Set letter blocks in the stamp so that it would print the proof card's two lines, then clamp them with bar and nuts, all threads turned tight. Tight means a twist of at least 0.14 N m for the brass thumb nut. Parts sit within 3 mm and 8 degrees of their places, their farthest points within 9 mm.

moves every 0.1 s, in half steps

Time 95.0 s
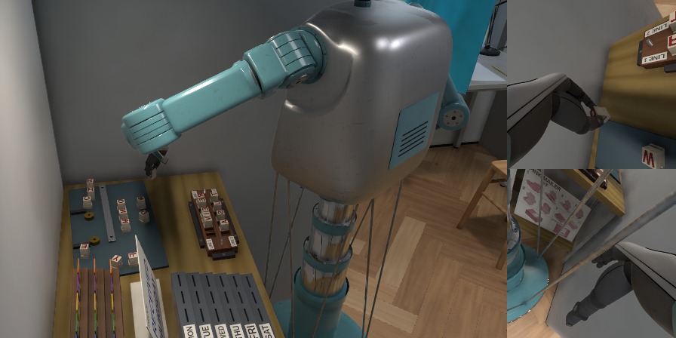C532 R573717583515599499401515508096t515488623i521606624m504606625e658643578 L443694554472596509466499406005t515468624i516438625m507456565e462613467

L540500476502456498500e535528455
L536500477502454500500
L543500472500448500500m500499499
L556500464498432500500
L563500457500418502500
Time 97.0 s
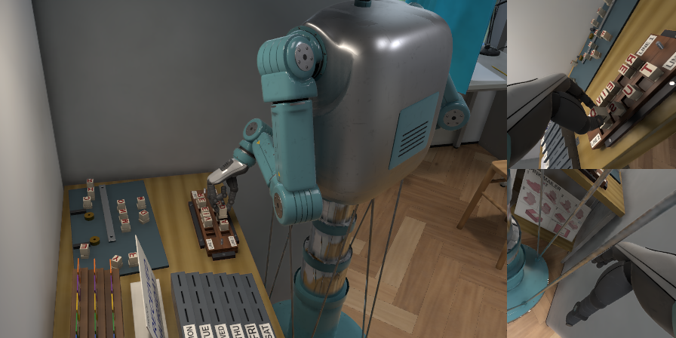C532 R573717583515599499401515508096t515488623i521606624m504606625e658643578 L496697516508595472596500529006t515468624i516438625m507455563e538654467

hold
L500512500500498502500
L500522500499496504500
L502526500499498504500
L500524500
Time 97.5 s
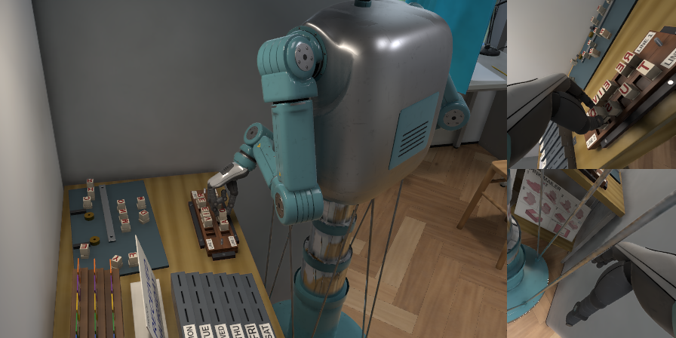C532 R573717583515599499401515508096t515488623i521606624m504606625e658643578 L496700516507595471595502530006t515468624i516438625m507455563e539654468

L500522500
L500518500
L500514500
L500510500
L500506500
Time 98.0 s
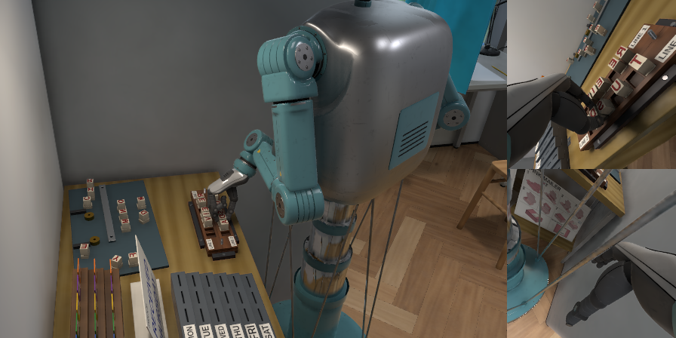C532 R573717583515599499401515508096t515488623i521606624m504606625e658643578 L496705516507596471595502530006t515468624i516438625m507455563e539654468

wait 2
Lt502489497i502511497
L500502500t500496499i500504499
Lt500501500i500499500
L502502500t500501500i500499500
L502500500t500502500i500498500
L504498501t500502500i500498500
